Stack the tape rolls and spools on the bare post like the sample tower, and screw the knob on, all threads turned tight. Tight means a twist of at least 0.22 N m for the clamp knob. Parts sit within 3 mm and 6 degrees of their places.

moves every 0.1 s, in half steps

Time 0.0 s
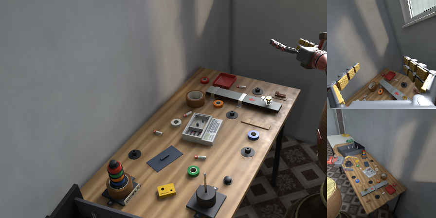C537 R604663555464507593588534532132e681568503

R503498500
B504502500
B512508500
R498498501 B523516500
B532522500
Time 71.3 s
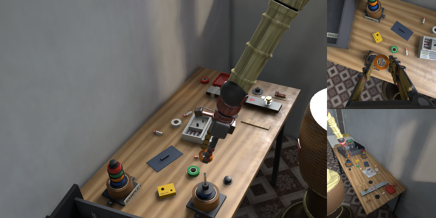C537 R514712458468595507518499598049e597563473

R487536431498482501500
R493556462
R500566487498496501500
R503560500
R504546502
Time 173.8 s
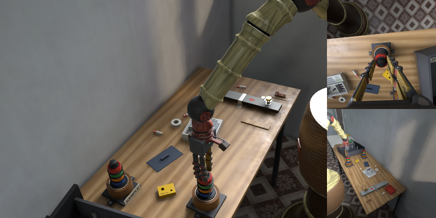C537 R511722449501600500449500414038e583579470

R502498503498400501500
R503496500498400501500
R503494500500400500500
R503496500500400500500
R502498503500400500500
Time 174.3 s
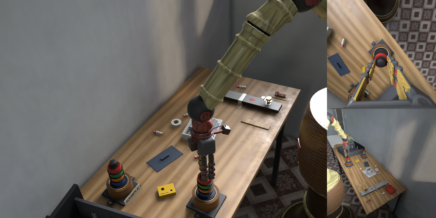C537 R511722449501600500539500408038e583579470

R502498503500406500500
R502496503498442501500
R504496502498480501500
hold
R503498500500500500462
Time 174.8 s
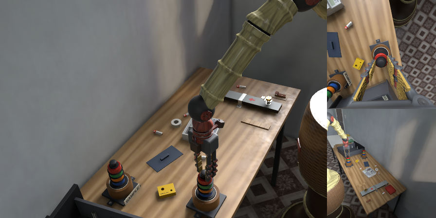C537 R511722449500600500569500428038e583579471

hold
hold
hold
hold
hold
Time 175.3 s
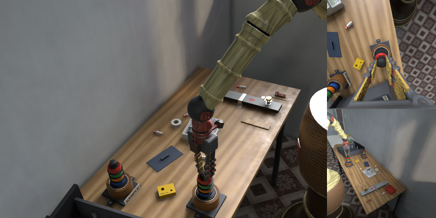C537 R511722449500600500569500428029e583579471

hold
hold
hold
hold
R504494499500508500500
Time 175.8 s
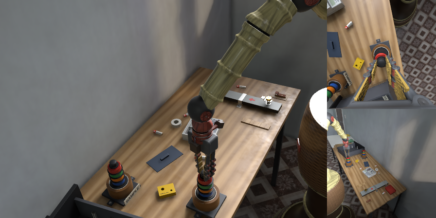C537 R511722449500600500568500427028e583579471

R504494499500542500500
R504496499500580500500
R504496499500598500500
R504496499500602500500
R504496499500604500500
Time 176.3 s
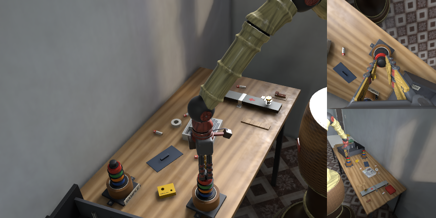C537 R511722449500600500498500400028e583579470

R504496499500604500500
R504496499500602500500
R504496499500602500500
R504496499499602498500
R503496500499602498500
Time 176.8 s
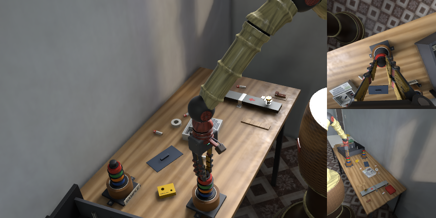C537 R511722449500600500418500443028e583579471

R503496500500604500500
R503496500500604500500
R503496500499602498500
R503496500499602498500
R504496502500604500500
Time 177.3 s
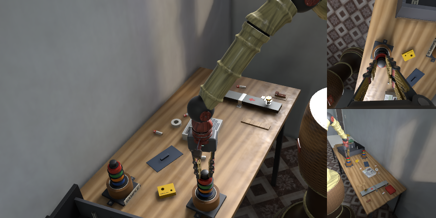C537 R511722449500600499406501533029e583579471

R505496504500598500500
R503496500500562500500
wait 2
R504496502500502500500
hold
R504496502500502500520
hold
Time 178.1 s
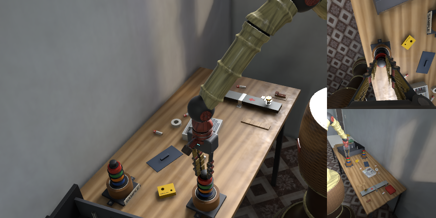C537 R511722449500600499424500565028e583579471

hold
hold
hold
hold
hold
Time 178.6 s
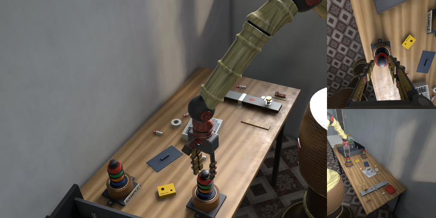C537 R511722449500600499424500565048e583579471

hold
R504494502
R504484502
R503470500
R504444502
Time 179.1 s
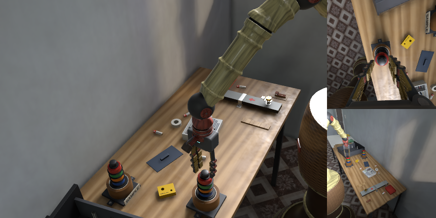C537 R511718449500600500424500565048e584577471

R508420504
R525408509492500506500
R544410511485500514500
R562420518479500519500
R569432520478500520500
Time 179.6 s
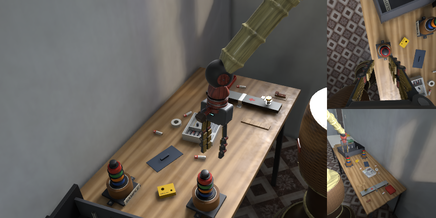C537 R521696452489599487424500565048e605562479

R559452517481500515500
R540466512486500511500
R523480507491500505500
R514488505496500501500
R507492502498500501500
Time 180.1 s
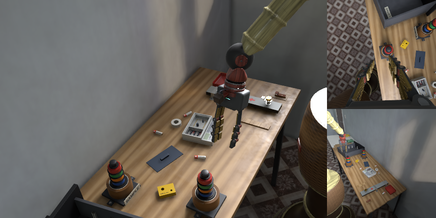C537 R529690454481596478424500565048e621556485

hold
hold
hold
hold
hold
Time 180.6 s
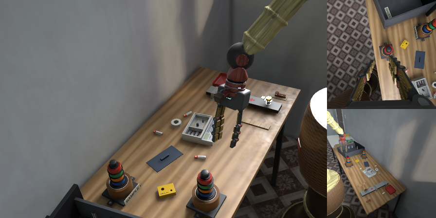C537 R529690454481596478424500565048e621555485

hold
R504496502
hold
hold
hold
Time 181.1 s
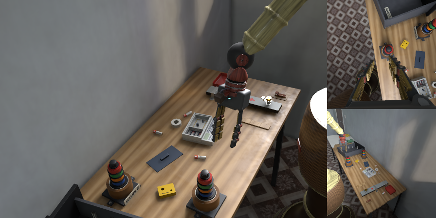C537 R530690454481596478424500565048e622555485

done
